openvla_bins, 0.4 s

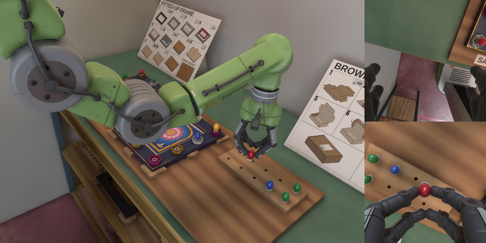R 183 68 760, -3 83 56, -93 -23 28, 13, tips 18 -15 146, 18 14 146, -18 6 143, -18 -6 143. L -495 -259 1082, -5 83 56, 80 37 -48, 126, tips 18 74 147, 18 -74 147, -18 -74 147, -18 74 147. Base. Camera 584, 5 -83 -56

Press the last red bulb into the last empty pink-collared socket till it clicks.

53 120 134 128 128 128 0 128 128 128 128 128 128 128 128 128 128 128 128 128 128 128 128 128 128 255 128 128 128 128 128 128 128 128 128 128 128 128 128 128 128
